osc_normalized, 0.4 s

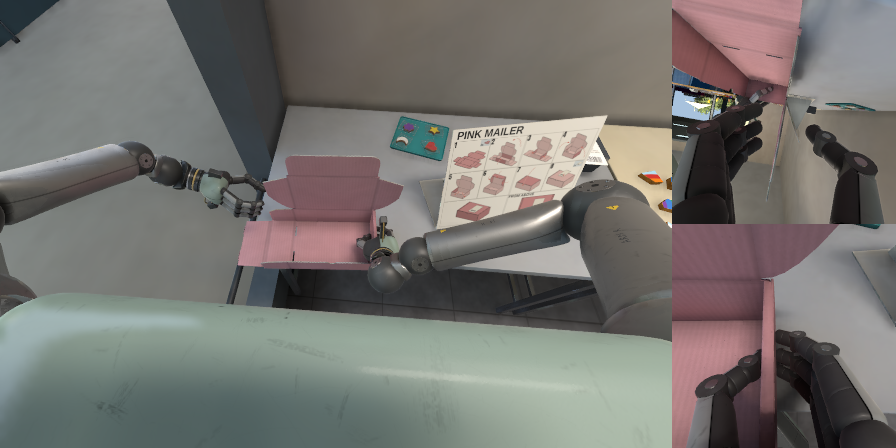R 450 -95 33, 71 -3 -70, 7 -99 11, 4, tips 0 -25 143, 23 -2 146, 0 -4 145, -23 -5 144. L 501 251 127, -1 -92 -39, 99 4 -12, 50, tips 0 35 145, 23 -33 147, 0 -33 147, -23 -33 147. Base. Head 4 62. Camera 117 6 726, 47 3 -88, 7 -100 0

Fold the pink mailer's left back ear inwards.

[0.000, 0.000, 0.000, 0.000, 0.000, 0.000, 1.00, 0.000, 0.000, 0.000, 0.000, 0.000, 0.000, 0.000, 0.000, 0.000, 0.000, 0.000, 0.000, -0.045, 0.059, -0.205, 0.418, -0.101, 0.049, 0.20, 0.000, 0.000, 0.000, 0.000, 0.000, 0.000, 0.000, 0.000, 0.000, 0.000, 0.000, 0.000, 0.000, 0.000, 0.000, 0.000, 0.000]
